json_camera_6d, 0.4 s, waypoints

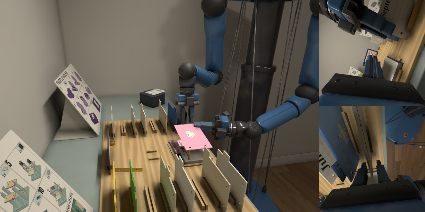R 124 65 988, 2 97 24, 98 -7 20, 28. L 154 83 905, -99 -8 6, -4 88 47, 2. Base. Camera 489, 1 -93 -36
{"right": {"position": [0.124, 0.065, 0.988], "rotation": [-0.214, -0.230, 0.949, 0.977, -0.067, 0.204], "gripper": 0.028}, "left": {"position": [0.154, 0.083, 0.905], "rotation": [0.094, -0.469, 0.878, -0.039, 0.880, 0.474], "gripper": 0.002}, "base": [0.000, 0.000, 0.000]}

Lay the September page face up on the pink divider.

{"right": {"position": [0.120, 0.070, 1.007], "rotation": [-0.214, -0.230, 0.949, 0.977, -0.065, 0.205], "gripper": 0.028}, "left": {"position": [0.153, 0.083, 0.904], "rotation": [0.094, -0.468, 0.879, -0.040, 0.880, 0.473], "gripper": 0.000}, "base": [0.000, 0.000, 0.000]}
